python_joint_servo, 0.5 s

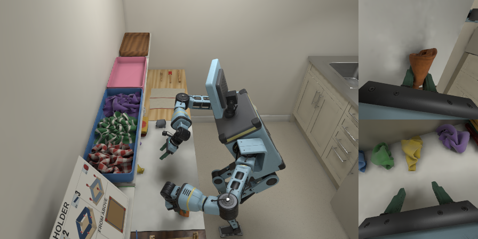R joints 129 5 -95 99 57 -88 97, 553 58 137, 62 0 -78, -1 -100 -1, 68. L joints 118 66 -95 98 98 -99 -58, 441 410 32, -35 0 -94, -94 0 35, 19. Torso joints 316. Base. Camera 518 1239 1348, -5 -78 -62, -100 5 2
right.servo_j([2.254, 0.081, -1.651, 1.721, 0.992, -1.541, 1.684])
right.gripper.move(0.068)
left.servo_j([2.066, 1.156, -1.652, 1.705, 1.707, -1.724, -1.017])
left.gripper.move(0.019)
torso.move(0.316)
base.move(0.000, 0.000, 0.000)

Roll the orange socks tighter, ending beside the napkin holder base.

left.servo_j([2.053, 1.095, -1.661, 1.612, 1.736, -1.778, -1.043])
